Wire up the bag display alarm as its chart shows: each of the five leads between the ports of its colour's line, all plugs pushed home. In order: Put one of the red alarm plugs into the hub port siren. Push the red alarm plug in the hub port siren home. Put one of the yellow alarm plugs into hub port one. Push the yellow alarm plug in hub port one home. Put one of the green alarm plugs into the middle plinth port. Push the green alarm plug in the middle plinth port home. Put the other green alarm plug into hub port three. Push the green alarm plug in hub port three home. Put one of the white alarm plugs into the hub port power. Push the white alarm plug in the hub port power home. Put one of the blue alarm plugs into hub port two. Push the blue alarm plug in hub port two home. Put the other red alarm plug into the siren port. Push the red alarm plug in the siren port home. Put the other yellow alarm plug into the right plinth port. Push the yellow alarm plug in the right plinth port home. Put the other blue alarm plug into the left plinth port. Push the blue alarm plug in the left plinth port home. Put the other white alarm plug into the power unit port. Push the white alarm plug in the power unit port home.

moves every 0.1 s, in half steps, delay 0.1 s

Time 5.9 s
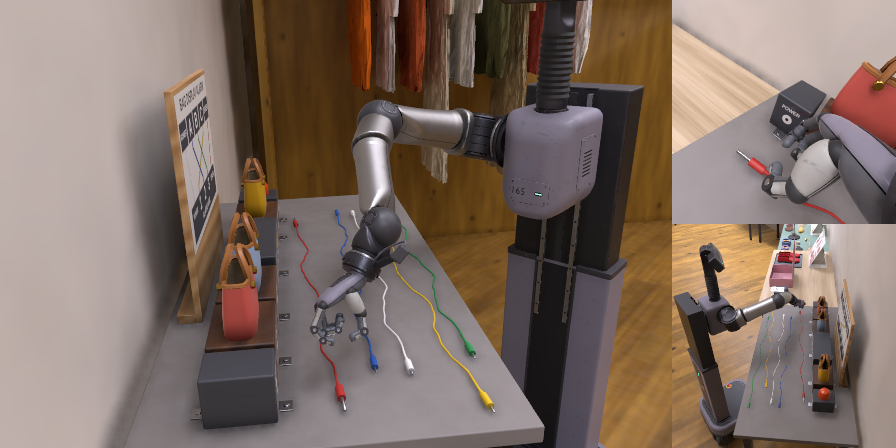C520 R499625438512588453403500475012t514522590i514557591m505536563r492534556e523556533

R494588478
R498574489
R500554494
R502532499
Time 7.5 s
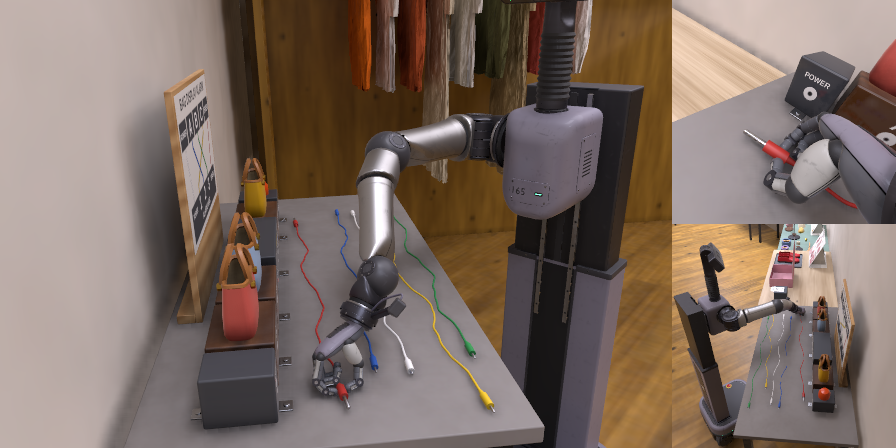C520 R498644434512588453403500475004t515526590i515549591m505536561r492534554e526570525

Rm500500497r500500498
Ri501494497r500500498
Rm500500497r500500498
Rr500500498
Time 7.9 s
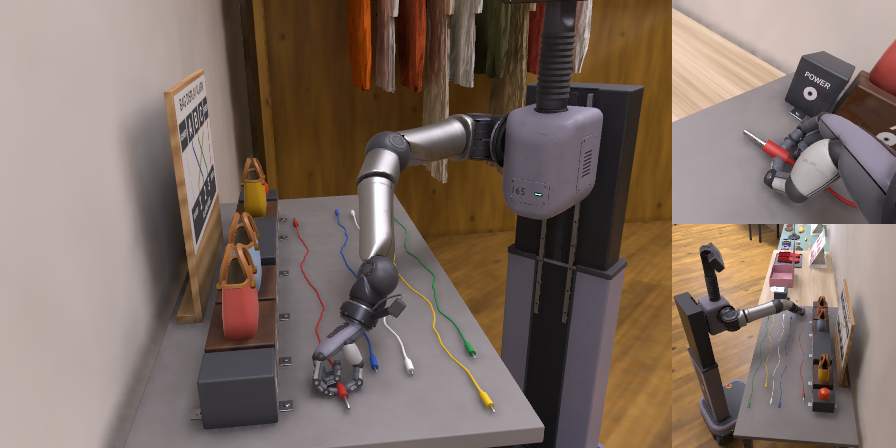C520 R498644434512588453403500475003t515527590i515548592m505536558r492534552e526570525

R502494499
R503482500m500500497r500500498
R506464500
R508446501
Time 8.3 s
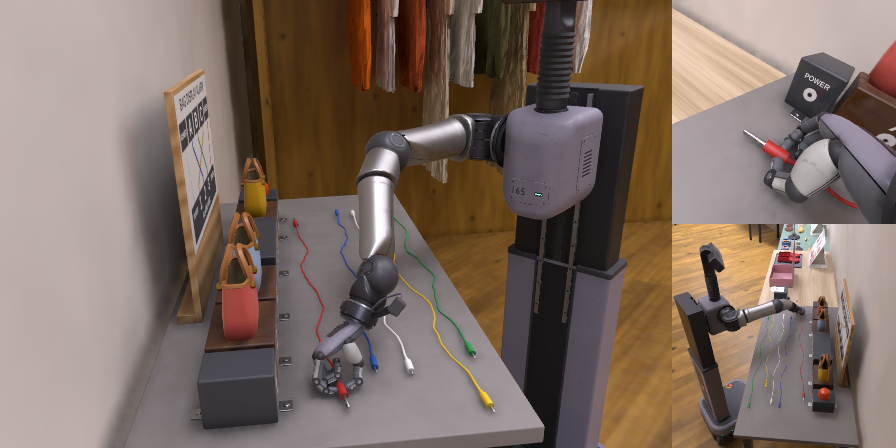C520 R498642434512588453403500475003t515527590i515548592m505537554r492534549e526568526

R508436501m500501498r500501498
R508450501
hold
R503486500
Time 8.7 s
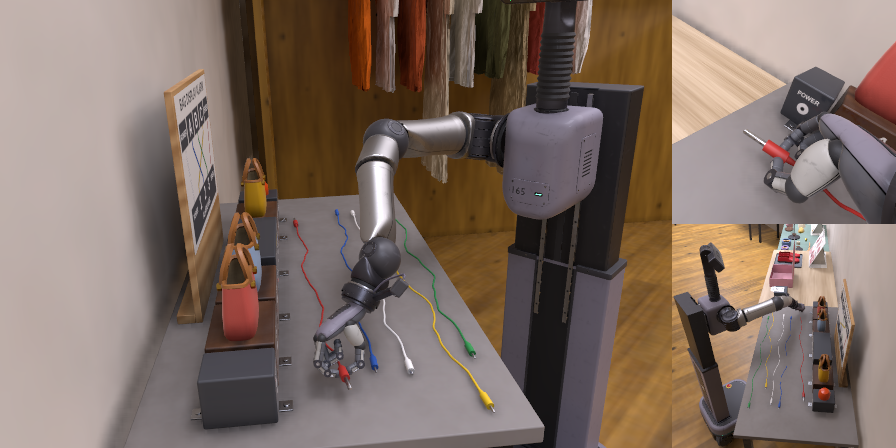C520 R499634434512588453403500475004t515527590i515548592m505537553r492535547e525563527

Rr500501500
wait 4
R503496500
hold
hold
R504476510500502500500t501509496i502492496m500500501
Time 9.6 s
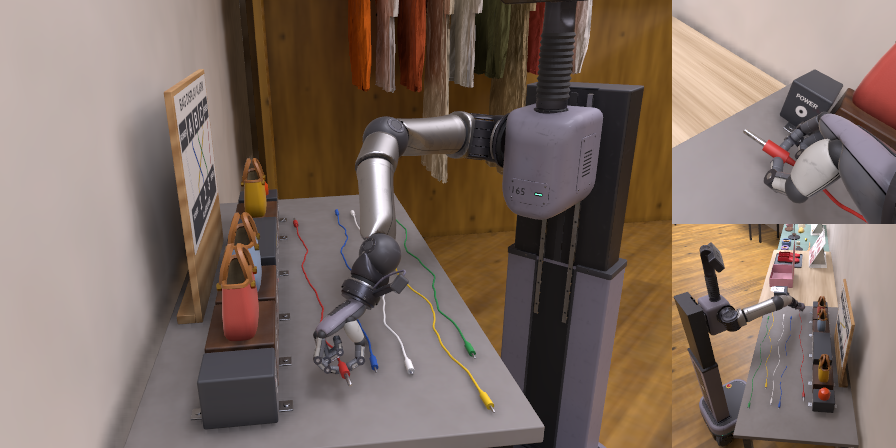C520 R499634434512588453403500475004t515527590i515548592m505538553r492536547e525562527

R502458527500508500500t501512494i502489494
R498448568501522502500e476448555
R495456610501538502500t501512494i500488493
R491468645503552500500t502512495i499488493m500500499
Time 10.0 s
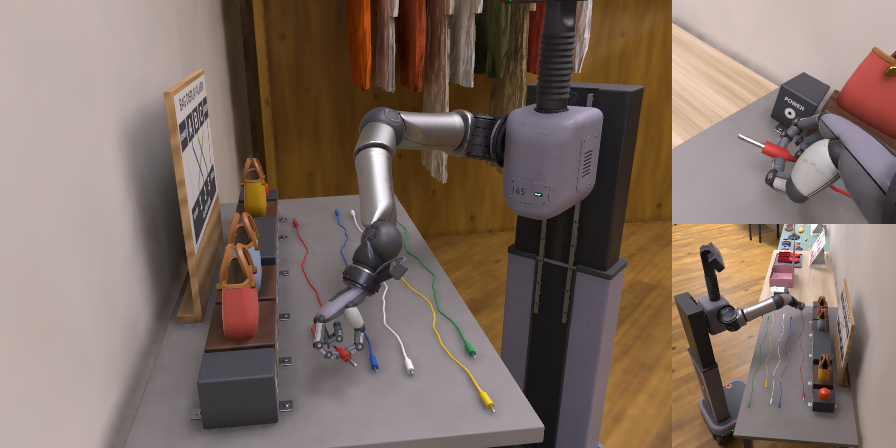C520 R498628442508588453401500484002t514528590i519548592m505538553r492536547e522556534

R488482666503560500500t503512495
R489490676504564499500
R487496681506564500500
R488498682506566500500
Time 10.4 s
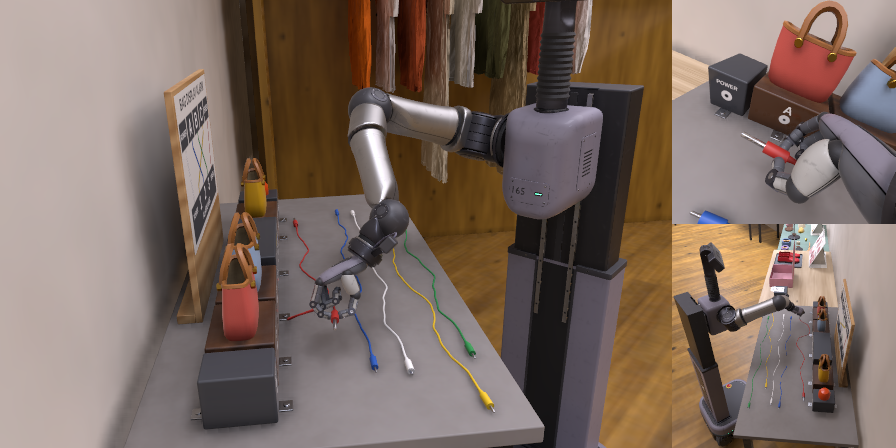C520 R495626468493588454401500516002t514527590i515548592m505537552r492536547e518549549

R488500682506566500500e483488597
R488502682504566499500
R489502679506566498500
R489502679506566498500
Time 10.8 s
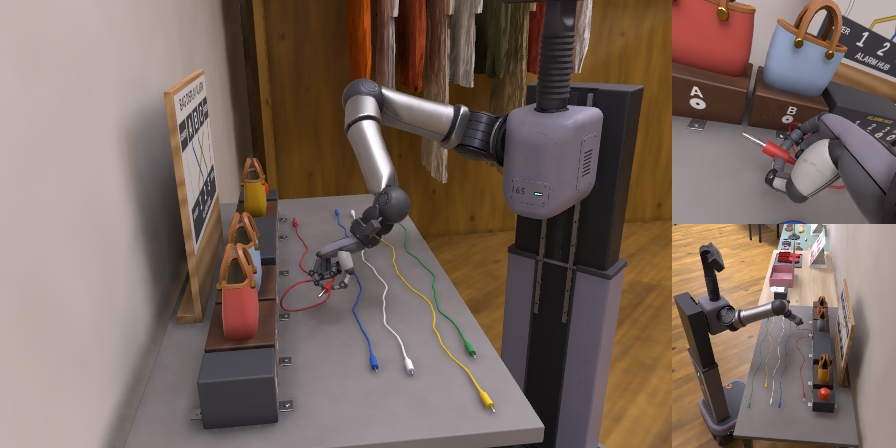C520 R493626496478589460413500549002t514527590i515548592m505537552r491536547e516547564

R489502679506566498500
R489502679505566496500
R487502681505566496500
R487502681505568496500e521548638
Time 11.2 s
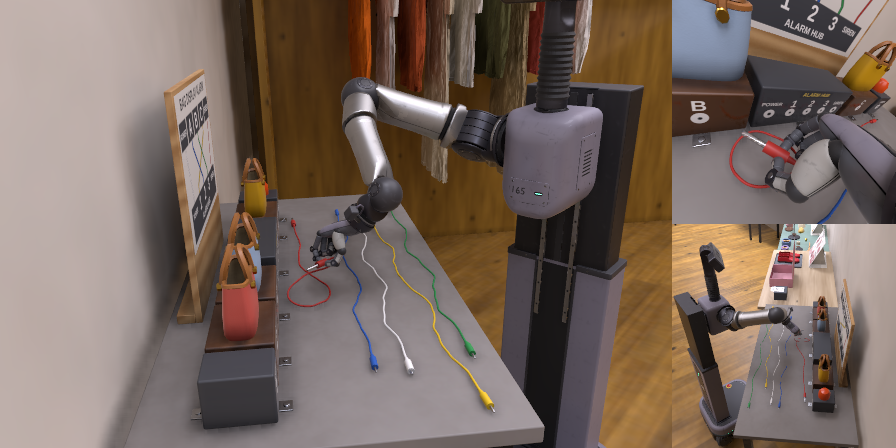C520 R490626524468590472435500576002t514527590i515548592m505537552r492536547e516549582

R489502679503568497500
R488506672503564497500
R487508665503562497500
R483518652503558495500e568662621
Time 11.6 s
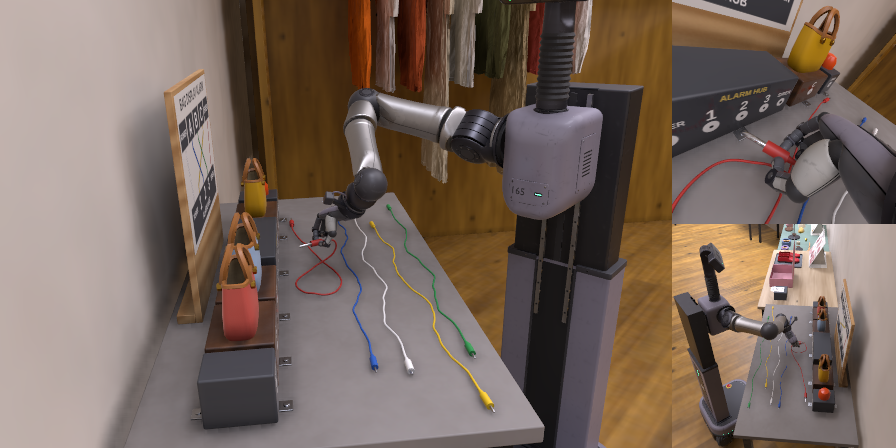C520 R487626548462591483460501592002t514527590i515548592m505537552r492536547e520557599

R480530642503556495500e575662599
R475544614503544495500e557614557
R470554581503530497500e532550528
R474546546
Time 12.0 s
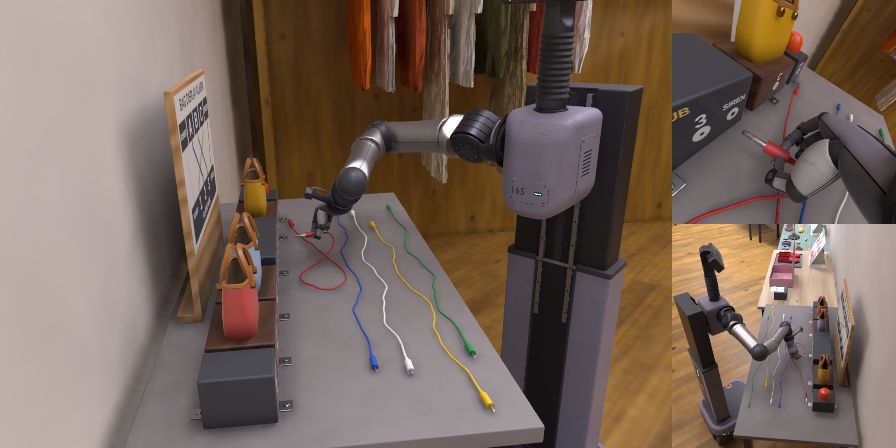C520 R484630569461592494487501599002t514527590i515548592m505537552r491536547e530580616

hold
hold
hold
hold
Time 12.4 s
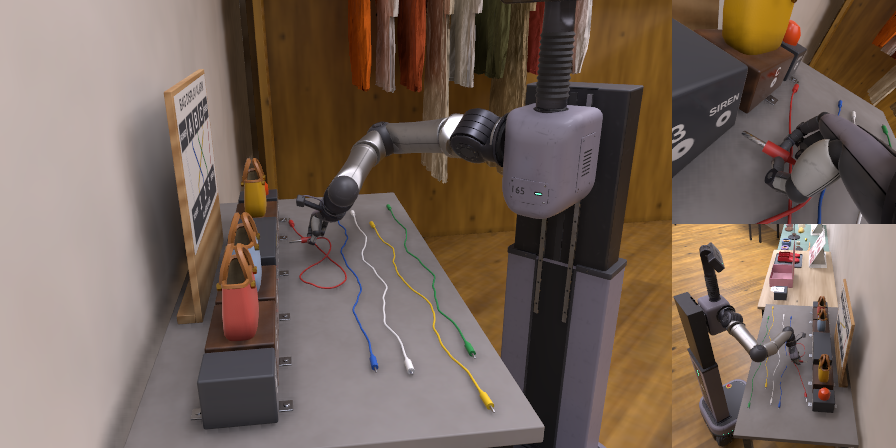C520 R481635573461592496491500600002t514527590i515548592m505537552r491536547e532581617

hold
hold
hold
R500500497
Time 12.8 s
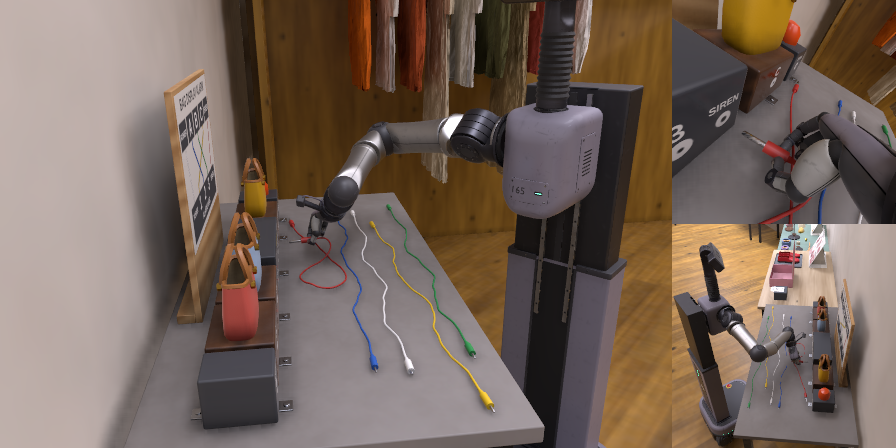C520 R481635573461592496491500600002t514527590i515548592m505537552r491536547e532581617

hold
hold
R500500497
hold
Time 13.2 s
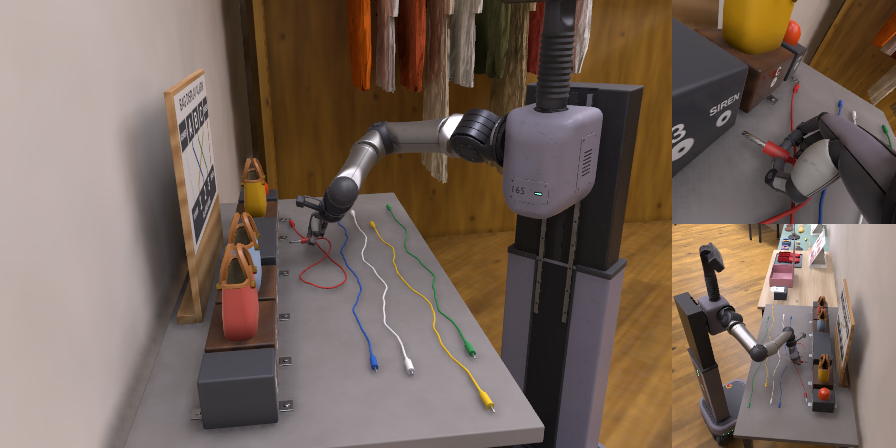C520 R481635573461592496491500600002t514527590i515548592m505537552r492536547e531581617

hold
hold
R492500497500500506500
R483500496501502510500
R476500497499502514500
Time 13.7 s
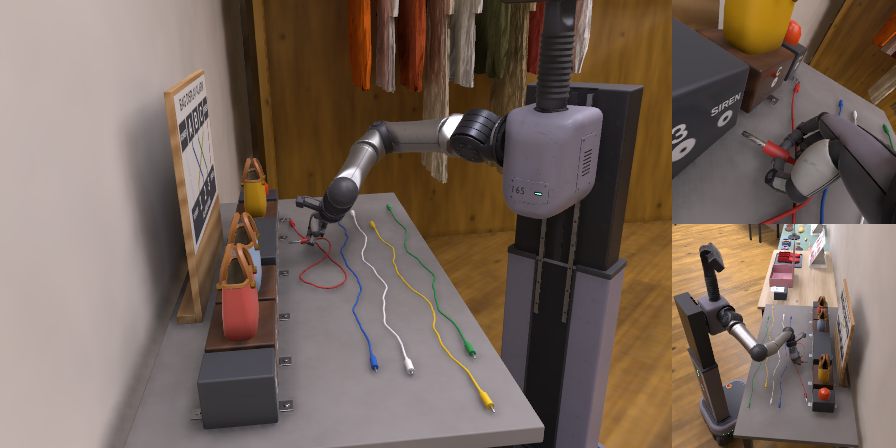C520 R480636573459591496491500600002t514527590i515548592m505537552r492536547e531580616

R473500497499502514500
R475500495
R476500497
R478500496
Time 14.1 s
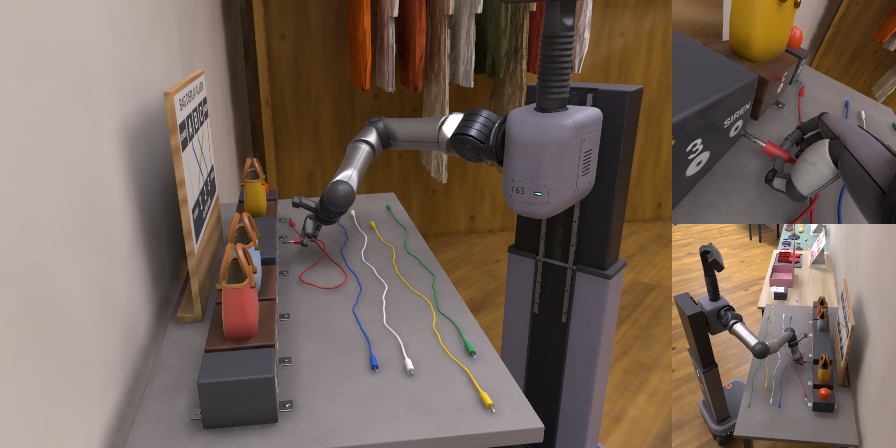C520 R476636573454589496492500600002t514527590i515548592m505537552r491536547e529577615

R478498496
R478498496
R478498496
R478498496
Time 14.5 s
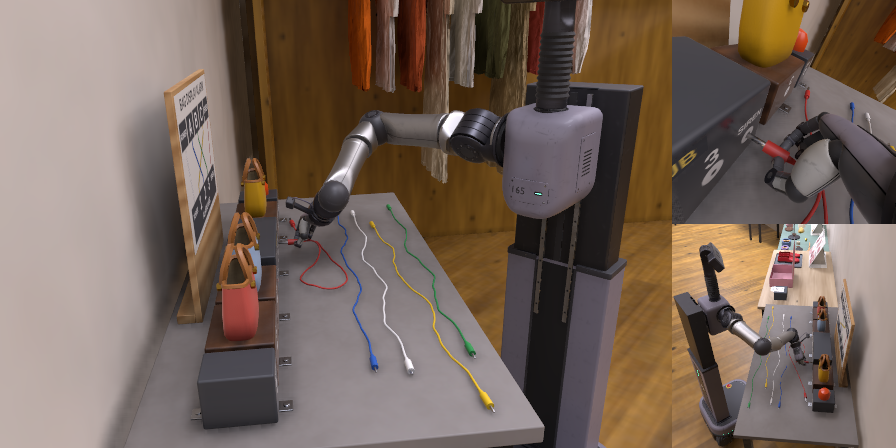C520 R472636572454589496492500600002t515527590i515548592m505537552r491536547e526572612

R478498493
R482498494t503512495
R486500496
hold
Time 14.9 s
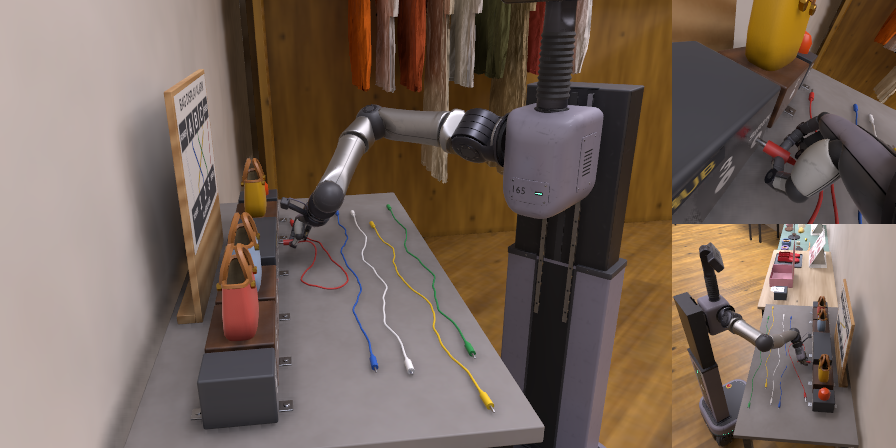C520 R470636572454589496492500600002t515528590i515548592m505537552r492536547e524569609

hold
hold
hold
hold
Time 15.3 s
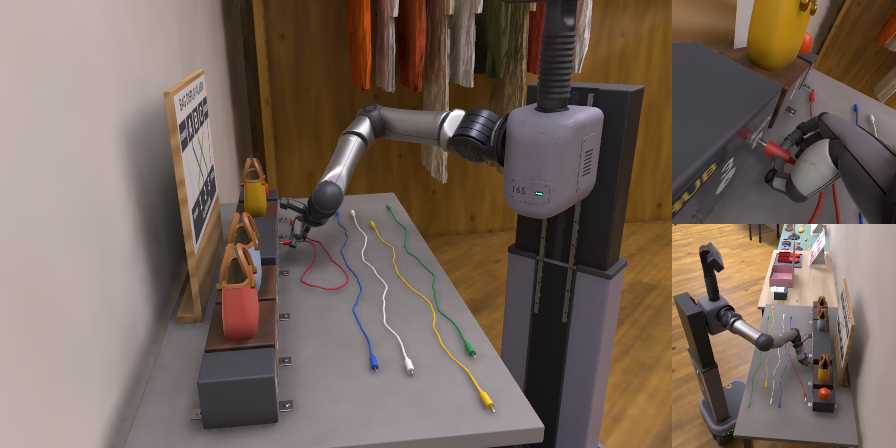C520 R469636572454589496492500600002t515528590i515548592m505537552r492536547e524569609

hold
R499498496t502506498i501494497
R502498496t500501500i500499500
R505498496t500498500i500501500
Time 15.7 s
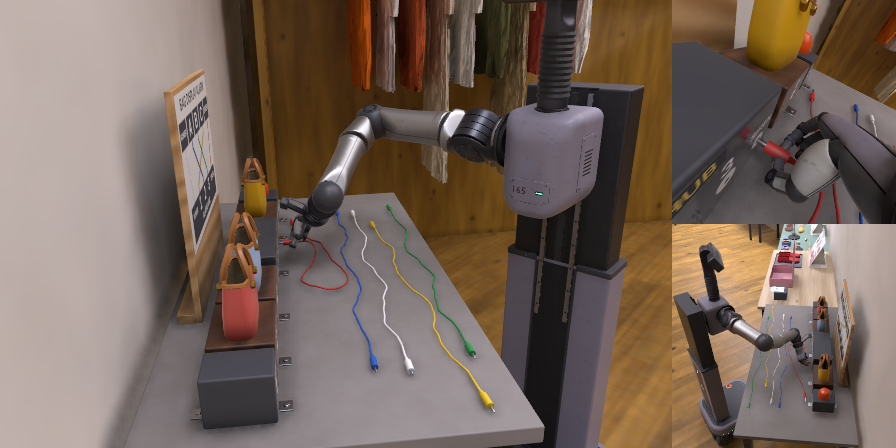C520 R469636572454589496492500600003t515527590i515549592m505537552r491536547e524569609

R510498496t500497500i500502500
R520496499t500496500i500503499
R530494501t500495500i499507499m500499502r500499502
R528494502t500498500i499507499m500499506r500499504
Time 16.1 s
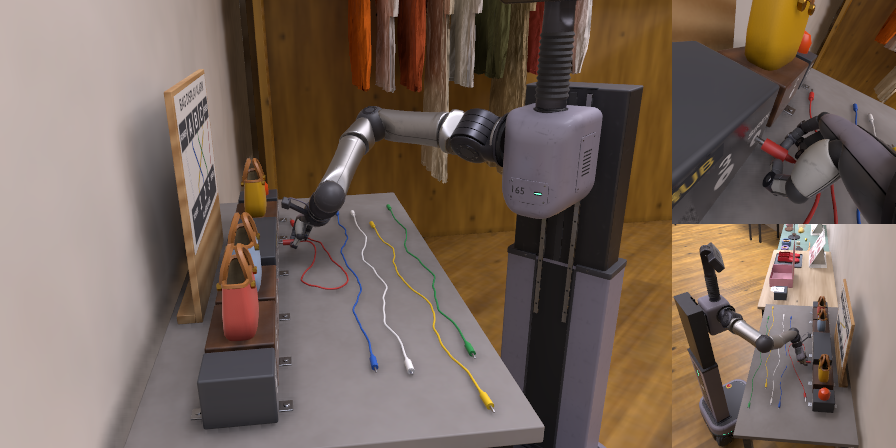C520 R471636572454589496492500600008t514524590i515552592m505537553r492536547e525570610

Ri499503500m500498506r500499505
Rm500500505r500499505
Rt500503500i500496500m500501505r500499505
Rt500504500i500495500
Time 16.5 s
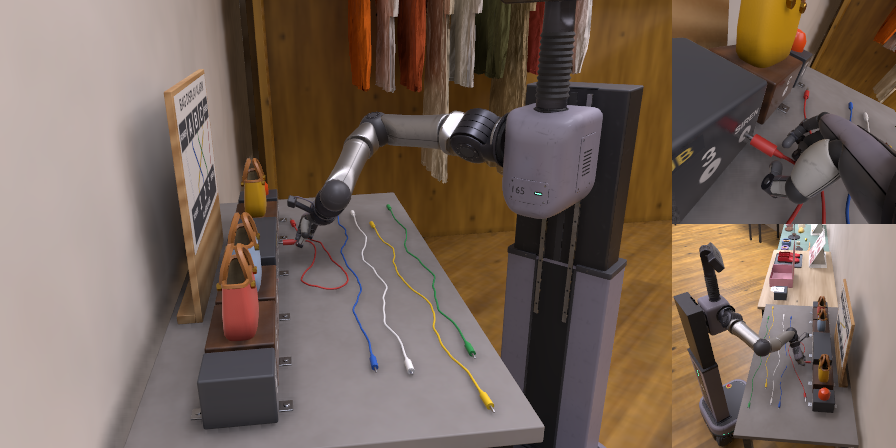C520 R473635572454589496492500600011t514522590i514556592m505536559r492534553e527574613

Ri500495500r500500501
Rt500503500i500495500
Ri501495500
Rt500502500i501495500
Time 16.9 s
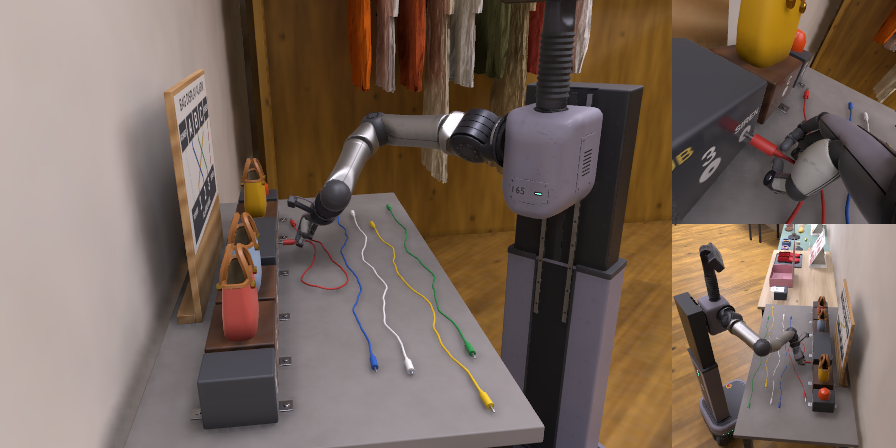C520 R474635572454589496492500600004t514527590i515550592m505537562r492534555e527574613

Rt500502500i501495500
Rt500503501i500495500
Rt500503500i500499500
Rt500504500
Rt500502498i500497498
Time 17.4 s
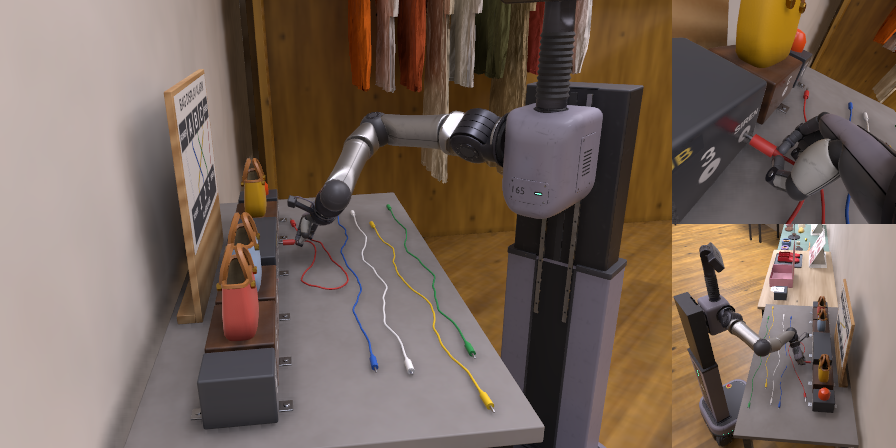C520 R474635572454589496492500600000t515530591i516546592m505537562r492534555e527574613

Rt500505497i501492496m500500498r500500498
Rt501508495i502489494m500500497
Rt501509495r500500497
Ri502490494m500500497
Rr500500498
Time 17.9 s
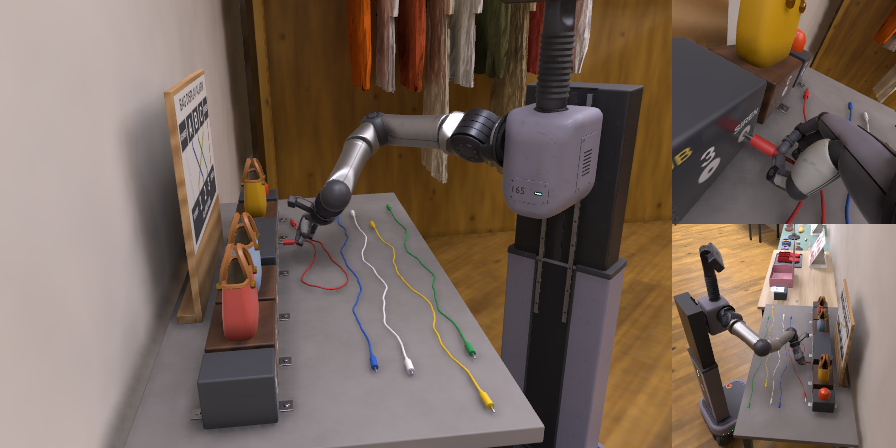C520 R474635572454589496492500600000t515531590i516545592m505537558r492534552e527574613

Rm500500497r500500498
Rr500500498
hold
R496500498m500500498r500501498
R490500498
R486498496
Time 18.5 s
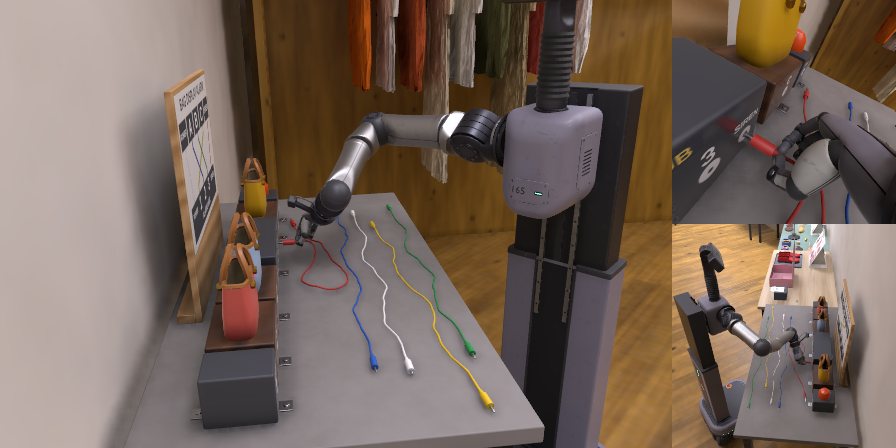C520 R474635572454589496492500600000t514531590i516545592m506537555r492535549e527574613

R482498494m500500498r500501498
R478498493
R475500493
hold
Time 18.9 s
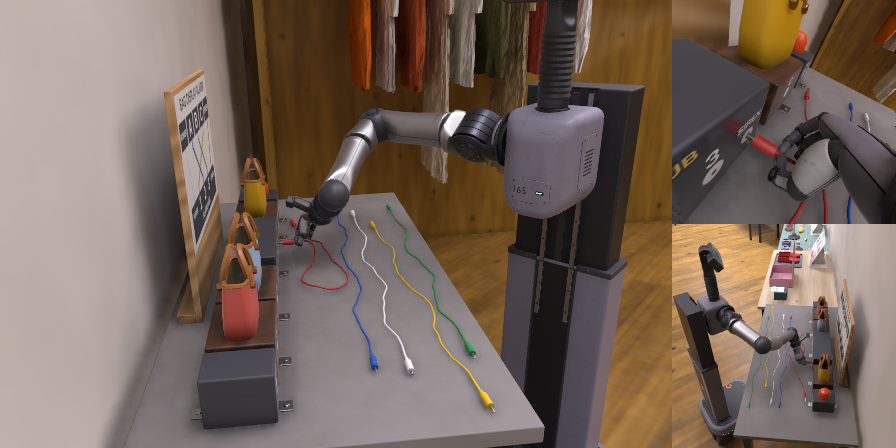C520 R472635572454589496492500600000t513531589i516545592m506537553r492536547e526571611

hold
hold
R490498495
hold
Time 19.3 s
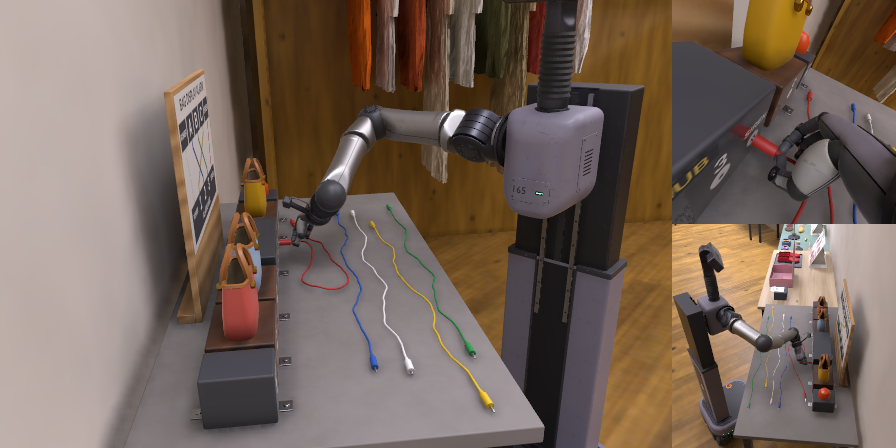C520 R471635572454589496492500600000t513531589i516545592m506537553r492536547e525569610

hold
hold
R488498495
R485498495
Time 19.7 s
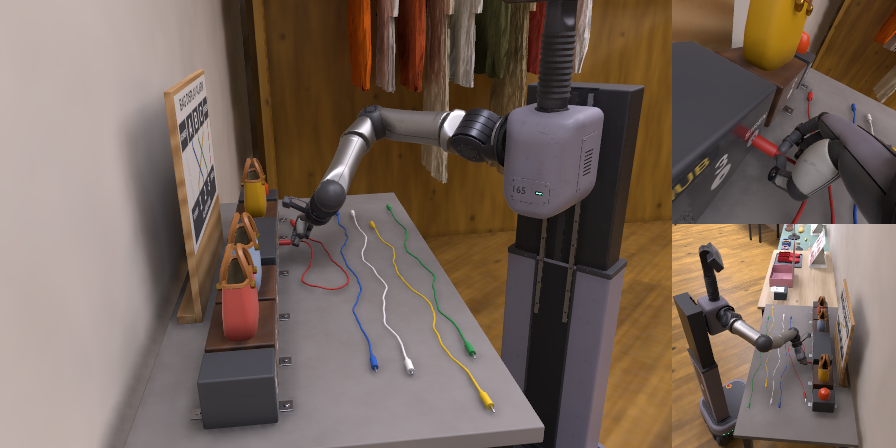C520 R471635572454589496492500600000t513531589i516545592m506537553r492536547e525569610

R482498494
R482498494
hold
hold
